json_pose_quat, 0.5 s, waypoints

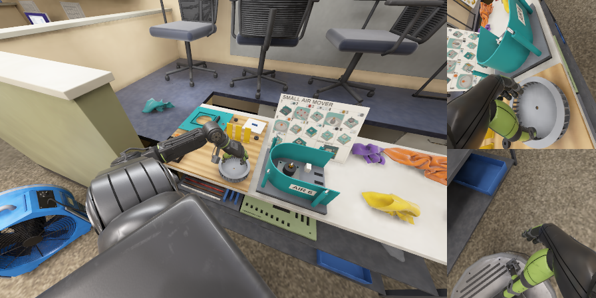R 140 -259 501, 16 70 -69, 55 -65 -53, 96, tips 15 -12 123, 21 106 124, 4 106 125, -13 107 122, -28 104 102. L 397 384 855, 6 22 -97, -76 65 9, 70, tips 15 -4 124, 21 -89 125, 4 -89 125, -12 -91 121, -28 -92 108. Base. Head 50 47. Camera 70 63 1424, 44 53 -73, 77 -64 0
{"right": {"position": [0.140, -0.259, 0.501], "rotation": [0.346, -0.890, -0.235, -0.183], "gripper": 0.096, "thumb": [0.015, -0.012, 0.123], "index": [0.021, 0.106, 0.124], "middle": [0.004, 0.106, 0.125], "ring": [-0.013, 0.107, 0.122], "little": [-0.028, 0.104, 0.102]}, "left": {"position": [0.397, 0.384, 0.855], "rotation": [0.073, -0.410, 0.905, 0.086], "gripper": 0.070, "thumb": [0.015, -0.004, 0.124], "index": [0.021, -0.089, 0.125], "middle": [0.004, -0.089, 0.125], "ring": [-0.012, -0.091, 0.121], "little": [-0.028, -0.092, 0.108]}, "base": [0.000, 0.000, 0.000], "head": [0.877, 0.813]}

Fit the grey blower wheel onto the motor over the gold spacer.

{"right": {"position": [0.141, -0.260, 0.500]}, "left": {"position": [0.399, 0.383, 0.845], "rotation": [0.073, -0.411, 0.905, 0.087], "gripper": 0.072, "thumb": [0.015, -0.003, 0.124], "index": [0.021, -0.090, 0.125], "middle": [0.004, -0.091, 0.125]}}
